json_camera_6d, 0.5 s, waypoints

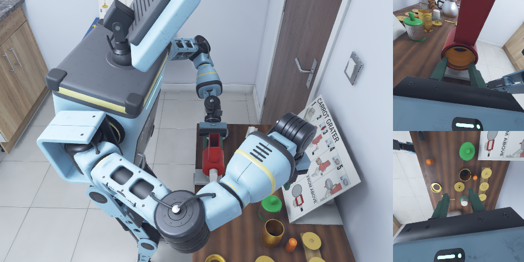R 219 151 794, 0 71 70, 99 -12 12, 45. L 65 82 1161, -2 90 -43, -100 -2 1, 49. Base. Camera 1798, 0 -71 -70
{"right": {"position": [0.219, 0.151, 0.794], "rotation": [-0.169, -0.693, 0.701, 0.986, -0.122, 0.117], "gripper": 0.045}, "left": {"position": [0.065, 0.082, 1.161], "rotation": [-0.006, -0.427, -0.904, -1.000, -0.018, 0.015], "gripper": 0.049}, "base": [0.000, 0.000, 0.000]}

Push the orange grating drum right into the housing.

{"right": {"position": [0.219, 0.151, 0.794], "rotation": [-0.169, -0.693, 0.701, 0.986, -0.122, 0.116], "gripper": 0.045}, "left": {"position": [0.065, 0.085, 1.157], "rotation": [-0.006, -0.427, -0.904, -1.000, -0.017, 0.015], "gripper": 0.049}, "base": [0.000, 0.000, 0.000]}
